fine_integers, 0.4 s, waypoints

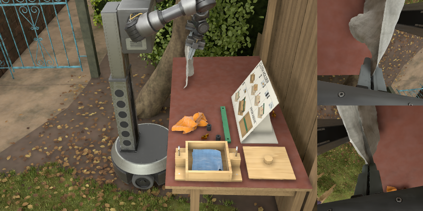R 352 -78 1054, -30 -1 -95, 95 2 -30, 2. L 348 166 1054, -30 -1 -95, -95 -2 30, 2. Base. Camera 359 -1811 1968, -10 80 -59, 99 9 -5
35224,-7784,105423,-20413,-20772,3171,174,34839,16564,105420,20792,-20355,-3102,177,0,0,0

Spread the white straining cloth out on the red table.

39603,-7722,102923,-20636,-21004,2747,0,39096,16755,102979,21052,-20576,-2756,0,-8,0,1
